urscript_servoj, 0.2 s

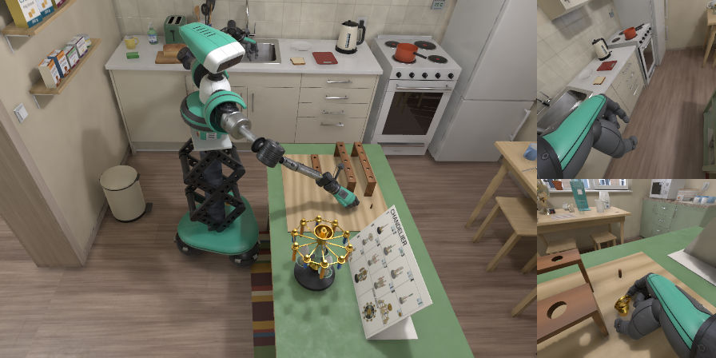R joints 84 69 -118 74 27 -22 138, 580 -532 25, 50 27 -82, 47 -88 -1, 26, tips 15 19 124, 15 76 125, 6 44 75, -10 40 66, -21 38 59. L joints 122 113 -78 134 88 -90 54, 327 404 380, 13 -23 -97, -87 -50 0, 16, tips 15 -25 124, 15 -69 126, 6 -43 74, -10 -40 66, -22 -39 59. Torso joints 290. Base. Camera -218 -1558 1278, 24 69 -68, 95 -29 4
servoj([1.4677, 1.2004, -2.0625, 1.2854, 0.4705, -0.3773, 2.4114]) # right
rq_move(186) # right
set_thumb([0.015, 0.019, 0.124]) # right
set_index([0.015, 0.076, 0.125]) # right
set_middle([0.006, 0.044, 0.075]) # right
set_ring([-0.010, 0.040, 0.066]) # right
set_little([-0.021, 0.038, 0.059]) # right
servoj([2.1233, 1.9793, -1.3630, 2.3454, 1.5276, -1.5697, 0.9455]) # left
rq_move(213) # left
set_thumb([0.015, -0.025, 0.124]) # left
set_index([0.015, -0.069, 0.126]) # left
set_middle([0.006, -0.043, 0.074]) # left
set_ring([-0.010, -0.040, 0.066]) # left
set_little([-0.022, -0.039, 0.059]) # left
set_torso([0.290])
set_base([0.000, 0.000, 0.0000])

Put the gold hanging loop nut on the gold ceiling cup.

servoj([1.4631, 1.1933, -2.0585, 1.2797, 0.4683, -0.3781, 2.4164]) # right
rq_move(212) # left
set_index([0.015, -0.069, 0.125]) # left
set_middle([0.006, -0.043, 0.075]) # left
set_little([-0.021, -0.040, 0.059]) # left
